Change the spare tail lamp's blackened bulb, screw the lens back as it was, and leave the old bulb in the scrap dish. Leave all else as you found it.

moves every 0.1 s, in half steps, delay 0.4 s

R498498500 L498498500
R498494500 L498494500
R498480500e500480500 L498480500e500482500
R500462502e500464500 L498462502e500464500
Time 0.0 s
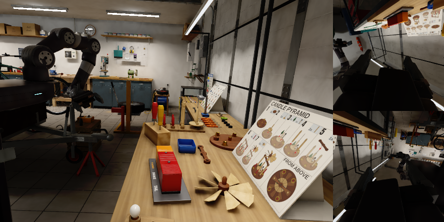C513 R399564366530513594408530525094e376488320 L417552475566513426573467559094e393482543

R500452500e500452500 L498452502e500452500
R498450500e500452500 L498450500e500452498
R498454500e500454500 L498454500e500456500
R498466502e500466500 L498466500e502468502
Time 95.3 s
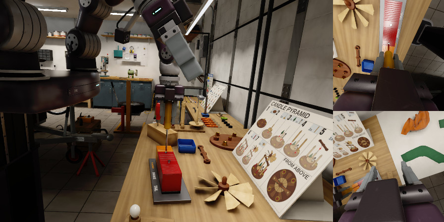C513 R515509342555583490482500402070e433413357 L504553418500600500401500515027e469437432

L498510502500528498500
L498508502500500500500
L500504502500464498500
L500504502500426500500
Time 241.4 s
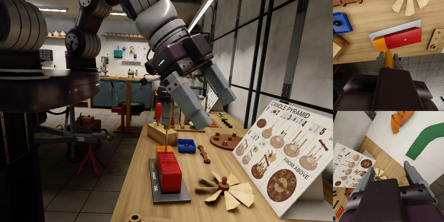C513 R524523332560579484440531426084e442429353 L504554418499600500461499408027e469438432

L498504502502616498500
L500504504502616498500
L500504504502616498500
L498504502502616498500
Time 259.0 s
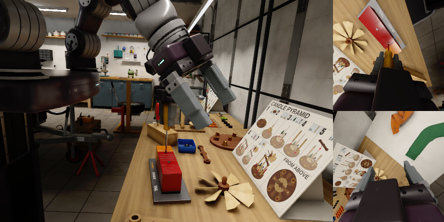C513 R524523332560579484440531426084e442429353 L504554418500600500425500566027e469438432

L498458502500488500500
L498434506500488498500
L505432524496460492500
L513446542492428486500
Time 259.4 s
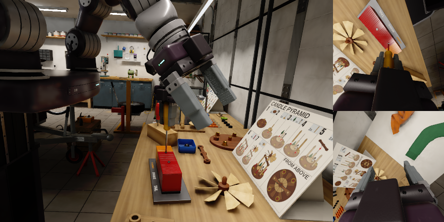C513 R525523332560579484440531426084e442429353 L504553418500600500422500563027e469437433

L517466552488412484500
L519482554486406484500
L521488556484406482500
L519488556482406482500
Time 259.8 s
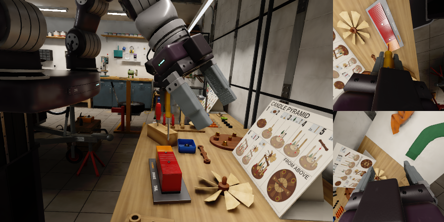C513 R524523332560579484440531426084e442429353 L505541422506600497407507536027e462428438

L517488556478406482500
L517488556476406483500
L517488558474408485500
L517490558472408487500
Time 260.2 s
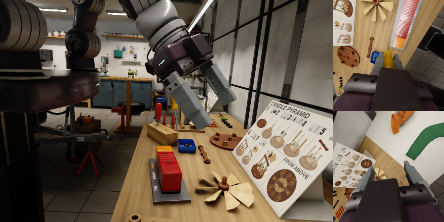C513 R525523332559579484440531426084e442429353 L510538433521598495407518467027e458425445

L513490560470408489500
L505492560470408493500
L499496562470408499500e498498522
L495498562468408505500e498502522
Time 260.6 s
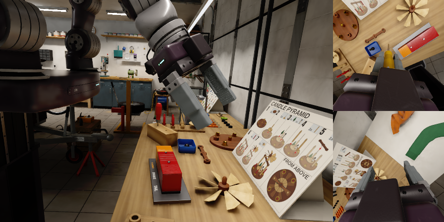C513 R524523332560579484440531426084e442429353 L515536445536593496453514413027e456424451

L487502560470406509500e500502522
L483502558470406513500e506500522
L481502558472408517500
L479502558474408519500
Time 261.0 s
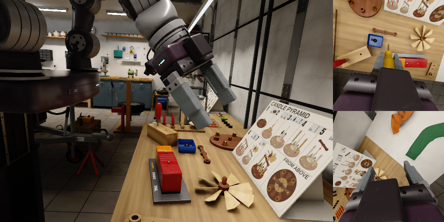C513 R524523332560579484440531426084e442429353 L516535457538593500519493402027e455424455

L477504556476406519500
L477504555478406518500
L479502554482406518500
L479506554484406518500
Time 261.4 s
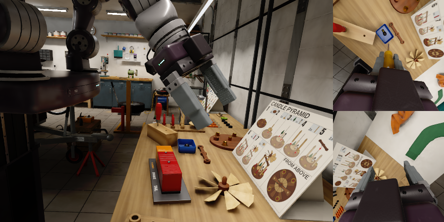C513 R524523332560579484440531426084e442429353 L512536469525597504578482440027e457424460

L477518555488408518500
L475534553490416516500
L477548539496446510500
L483556524500476504500
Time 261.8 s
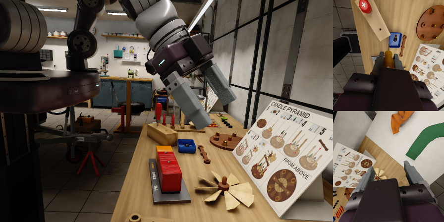C513 R524523332560579484440531426084e442429353 L509537481509600502599491507027e461426467

L486546514
L490532506
L494516502500500500500
L496506500
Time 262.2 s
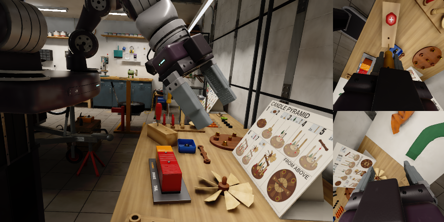C513 R525523332560579484440531426084e442429353 L505547490500600500588500548027e466433474

hold
hold
hold
hold
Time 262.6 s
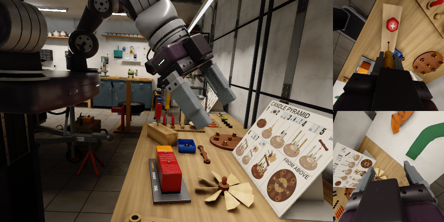C513 R524523332560579484440531426084e442429354 L503551491500600500588500548027e468436475

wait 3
L498498498
hold
L498498498
hold
hold
L500512498
L500524496
L500526496
L500522498
L498520498
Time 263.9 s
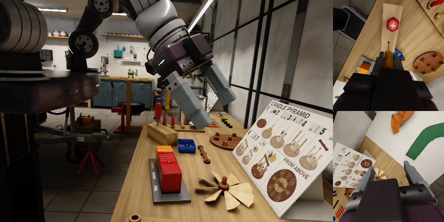C513 R524523332560579484440531426084e442429354 L504552490500600500588500548027e469437475

L498516500
L498514500
L498512500
L498506498
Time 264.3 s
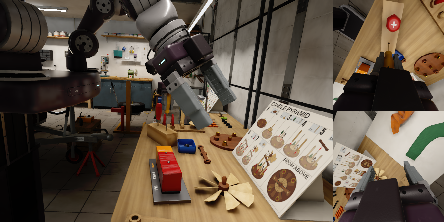C513 R525523332560579484440531426084e442429354 L504558490500600500588500548027e472440476

hold
hold
hold
L498514500
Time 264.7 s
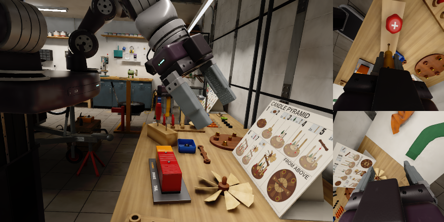C513 R524523332560579484440531426084e442429354 L504561490500600500588500548027e473442477

L498532500
L498540500
L498538500
L498530500
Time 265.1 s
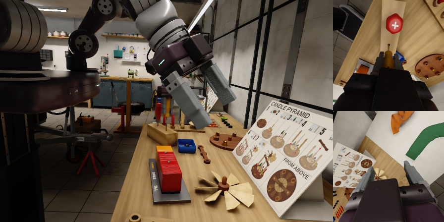C513 R524523332560579484440531426084e442429354 L504561490500600500588500548027e474443477

L498520498
L498512498
L498508498500500500521
L498504500
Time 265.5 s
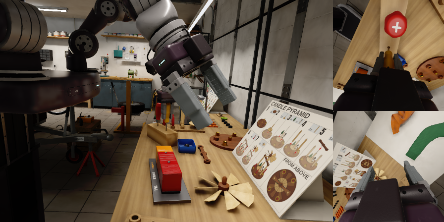C513 R525523332560579484440531426084e442429354 L504570490500600500588501548027e477450479

hold
hold
hold
hold
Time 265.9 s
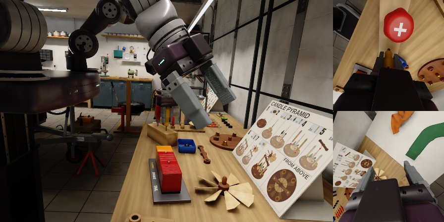C513 R524523332560579484440531426084e442429354 L504573490500600500588501548044e478452479

L498464498500500498504
L498430498
L498404498
L494396498502498500500
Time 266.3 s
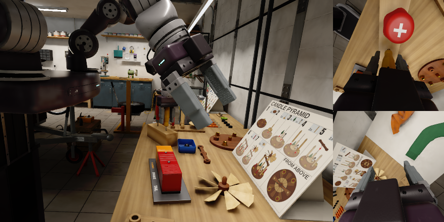C513 R524523332560579484440531426084e442429354 L504573490500600500588501548048e478452479

L484396494506492490500
L472408489508486478508
L460428483511478464500
L450448481513474458500
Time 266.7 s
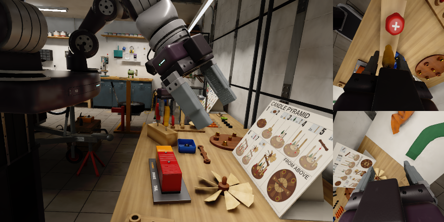C513 R524523332560579484440531426084e442429354 L504558490501600500588499548052e470438475

L448460479513474456500e417458462
L454464479509476456500e431470469
L466470483505482464500e452480481
L476480489503488474500e474488489
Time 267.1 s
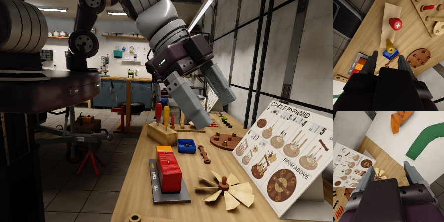C513 R524523332559579484440531426084e442429353 L498541487521597508579478558060e451423468

L486488496502492486500e490492496
hold
hold
L498500500500500500500
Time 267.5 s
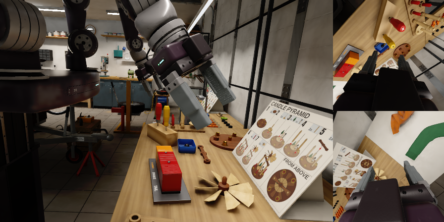C513 R524523332560579484440531426084e442429353 L489534483546587519559454567060e440419463

hold
hold
hold
hold
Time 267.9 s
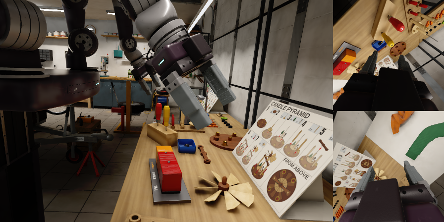C513 R524523332560579484440531426084e442429353 L488533483549585520555452568060e440418463

hold
hold
hold
hold
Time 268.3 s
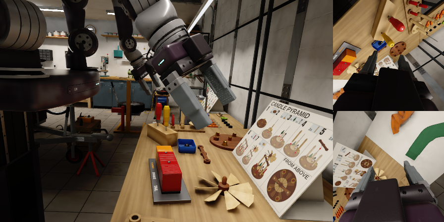C513 R524523332560579484440531426084e442429353 L488533483549585520555452568060e440418463

hold
hold
hold
hold
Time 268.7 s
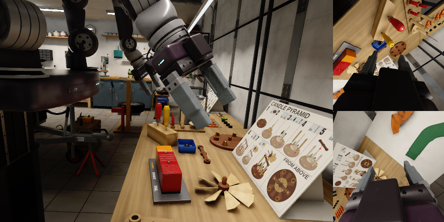C513 R524523332560579484440531426084e442429353 L488533483549585520555452568060e440418463

hold
hold
hold
hold
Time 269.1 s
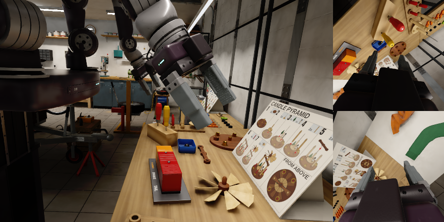C513 R524523332560579484440531426084e442429353 L488533483549585520555452568060e440418463

done
